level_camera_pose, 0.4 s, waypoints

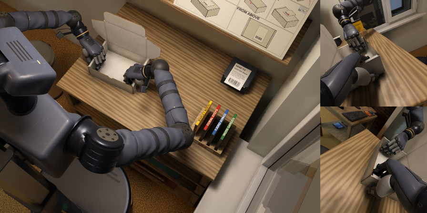R -72 1418 742, -5 100 -5, -89 -2 46, 24, tips 15 27 124, 21 65 125, 4 67 125, -12 67 121, -28 65 109. L -257 1426 840, -1 91 -41, -82 23 53, 7, tips 18 -45 123, 21 -73 125, 4 -61 128, -12 -61 121, -27 -63 109. Base. Camera 2228, 3 91 41, 100 -3 0
R482854436495600495411498546024t500500500i500500500m500500500r500500500l500500500 L436857460499591459418523553007t500500500i500500500m500500500r500500500l500500500 B500500500

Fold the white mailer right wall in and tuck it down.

R484856435499600496411501546007t501514497i500490498m500496499l501498500 L435859460497590457417522552000t499488495i500499500m500513495r500501499
